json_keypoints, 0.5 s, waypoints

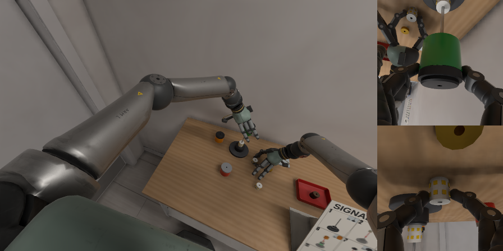R 642 -223 29, 3 57 -82, -100 3 -1, 26, tips 0 -23 145, 23 101 131, 0 20 147, -23 99 132. L 704 -120 224, 16 -55 -82, 96 27 1, 51, tips 0 36 145, 23 -78 145, 0 -33 146, -23 -77 145. Base. Camera 133 23 777, 64 21 -74, 31 -95 0
{"right": {"points": [638.7, -291.2, 127.3, 664.6, -223.3, 29.1, 618.9, -221.8, 28.7], "thumb": [0.0, -23.1, 144.6], "index": [23.0, 101.1, 130.6], "middle": [0.0, 20.4, 146.8], "ring": [-23.0, 99.4, 132.0]}, "left": {"points": [685.3, -53.6, 322.5, 738.6, -110.4, 224.5, 670.4, -129.4, 224.0], "thumb": [0.0, 35.5, 144.7], "index": [23.0, -77.5, 145.1], "middle": [0.0, -33.0, 146.4], "ring": [-23.0, -77.4, 145.0]}, "base": [0.0, 0.0, 0.000]}

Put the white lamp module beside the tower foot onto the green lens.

{"right": {"points": [638.6, -291.5, 127.7, 654.7, -223.3, 29.4, 628.5, -222.5, 29.2], "thumb": [0.0, -4.6, 137.6], "index": [23.0, 95.3, 135.4], "middle": [0.0, -8.0, 133.5], "ring": [-23.0, 95.2, 135.7]}, "left": {"points": [685.1, -54.4, 300.3, 732.1, -112.7, 202.4, 677.6, -128.4, 202.0], "thumb": [0.0, 15.7, 139.8], "index": [23.0, -77.4, 145.2], "middle": [0.0, -1.8, 136.6], "ring": [-23.0, -77.2, 145.1]}, "base": [-0.1, 0.1, 0.001]}
